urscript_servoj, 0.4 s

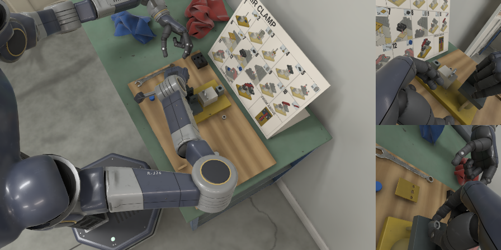R joints 19 80 -111 93 56 -36 16, 464 55 117, 20 -7 -98, 32 95 0, 0, tips 14 36 124, 16 58 126, 7 44 70, -10 40 62, -21 40 56. L joints 45 52 -65 44 116 -84 -28, 517 173 138, -49 -74 -46, -83 56 0, 51, tips 15 -14 124, 23 -79 125, 7 -80 126, -10 -40 65, -21 -39 59. Torso joints 696. Base. Camera 267 -411 1049, 16 33 -93, 88 -48 -2
servoj([0.3365, 1.3989, -1.9311, 1.6191, 0.9690, -0.6243, 0.2847]) # right
rq_move(254) # right
set_thumb([0.014, 0.036, 0.124]) # right
set_index([0.016, 0.058, 0.126]) # right
set_middle([0.007, 0.044, 0.070]) # right
set_ring([-0.010, 0.040, 0.062]) # right
set_little([-0.021, 0.040, 0.056]) # right
servoj([0.7863, 0.9010, -1.1415, 0.7749, 2.0276, -1.4582, -0.4971]) # left
rq_move(121) # left
set_thumb([0.015, -0.014, 0.124]) # left
set_index([0.023, -0.079, 0.125]) # left
set_middle([0.007, -0.080, 0.126]) # left
set_ring([-0.010, -0.040, 0.065]) # left
set_little([-0.021, -0.039, 0.059]) # left
set_torso([0.696])
set_base([0.000, 0.000, 0.0000])

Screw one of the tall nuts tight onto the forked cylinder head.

servoj([0.1860, 1.1651, -1.7284, 1.6338, 0.4826, -1.2605, 1.0259]) # right
set_thumb([0.017, 0.049, 0.119]) # right
set_index([0.019, 0.042, 0.119]) # right
set_middle([0.007, 0.044, 0.065]) # right
set_ring([-0.010, 0.040, 0.058]) # right
set_little([-0.021, 0.040, 0.053]) # right
servoj([0.7858, 0.9021, -1.1413, 0.7723, 2.0282, -1.4589, -0.4986]) # left
set_ring([-0.010, -0.040, 0.066]) # left
set_base([0.000, 0.000, -0.0001])
